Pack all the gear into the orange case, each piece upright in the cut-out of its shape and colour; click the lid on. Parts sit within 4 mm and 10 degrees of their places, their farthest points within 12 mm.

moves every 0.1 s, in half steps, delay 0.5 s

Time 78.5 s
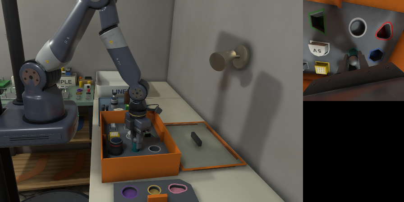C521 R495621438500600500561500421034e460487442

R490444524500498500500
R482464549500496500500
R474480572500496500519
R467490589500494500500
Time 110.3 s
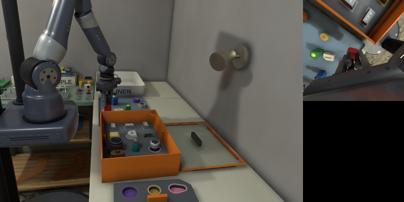C521 R454606506500600500457500410036e428475479

R569506414498496500500
R568508412498496500500
R569508412498494500500
R569508414
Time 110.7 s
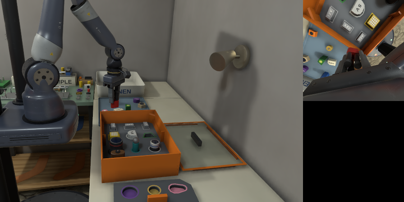C521 R466596490500600501459501409036e424470464

R569510414500496498500
R569510412500496500500
R569510412498496500500
R569512414498496500500
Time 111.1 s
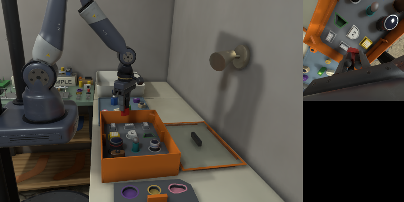C521 R480597471499600500462500408036e431471458

R567518414498494500500
R567528416
R563538421500496498500
R555544429500496498500
